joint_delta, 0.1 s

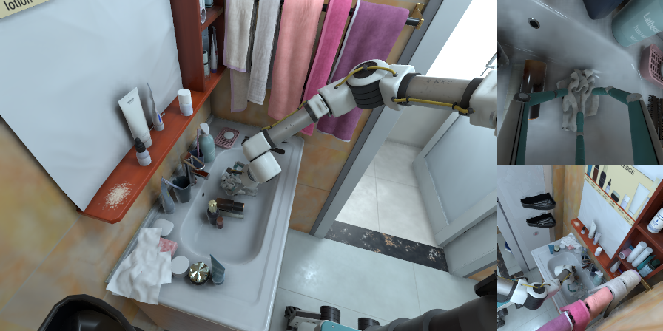R joints 64 44 -103 69 -139 53 -20, 613 -411 66, 38 -38 -85, -32 -91 26, 56, tips 0 -34 199, 30 17 199, -30 17 200. Torso joints 512. Base. Camera 453 211 895, 13 -65 -75, -96 -27 6

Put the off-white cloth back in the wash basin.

R467457508384519435459501t500500500i500500500m500500500 B500500500
